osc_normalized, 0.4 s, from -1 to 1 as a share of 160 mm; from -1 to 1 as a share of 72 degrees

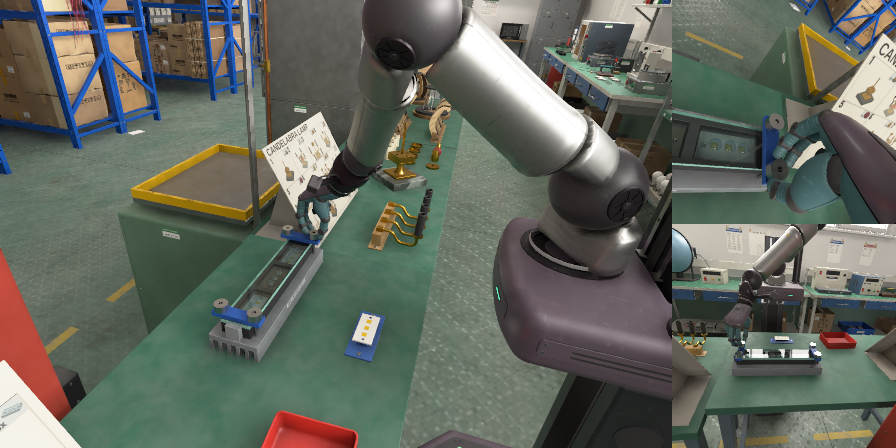R 521 -146 916, 0 0 -100, 90 -43 0, 21, tips 15 29 125, 24 66 125, 6 64 126, -10 40 66, -21 39 59. Base. Camera 258 587 1376, 24 -84 -49, -95 -30 4

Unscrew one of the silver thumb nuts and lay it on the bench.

[-0.003, 0.001, -0.003, -0.001, 0.002, 0.300, 0.63, 0.000, 0.005, -0.004, 0.000, 0.003, 0.001, 0.000, -0.008, -0.002, 0.000, 0.000, 0.000, 0.000, 0.000, 0.000, 0.000, 0.000, 0.000]
